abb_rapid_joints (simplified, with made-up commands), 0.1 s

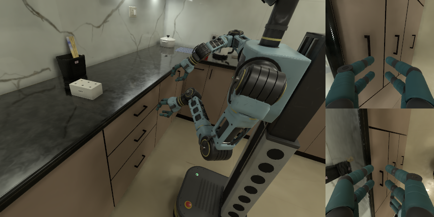R joints 115 73 -122 143 51 -66 -102, 444 -218 931, 60 4 -80, -80 0 -60, 23, tips 19 -20 131, 19 19 131, -19 19 131, -19 -20 131. L joints 6 1 -55 105 -35 -78 55, 448 -30 779, 75 1 -66, -66 0 -75, 22, tips 19 19 131, 19 -19 131, -19 -18 131, -19 19 131. Torso joints 646. Base. Camera 162 693 1283, 30 -79 -53, -91 -41 9
T_ROB_R: MoveAbsJ [114.9,72.8,-122.1,142.6,51.2,-66.4,-101.6], v10, fine, tool0;
T_ROB_R: g_MoveTo 22.7;
T_ROB_R: Set_thumb [18.7,-19.7,130.9];
T_ROB_R: Set_index [18.6,19.2,131.3];
T_ROB_R: Set_middle [-18.6,19.2,130.6];
T_ROB_R: Set_ring [-18.6,-19.6,131.4];
T_ROB_L: MoveAbsJ [5.9,1.2,-55.5,104.6,-34.7,-78.4,55.3], v10, fine, tool0;
T_ROB_L: g_MoveTo 22.0;
T_ROB_L: Set_thumb [18.5,19.4,130.7];
T_ROB_L: Set_index [18.6,-18.8,131.1];
T_ROB_L: Set_middle [-18.6,-18.4,130.9];
T_ROB_L: Set_ring [-18.6,19.4,130.7];
Set_torso [645.9];
Set_base [0.0,0.0,0.0];

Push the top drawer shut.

Stop;
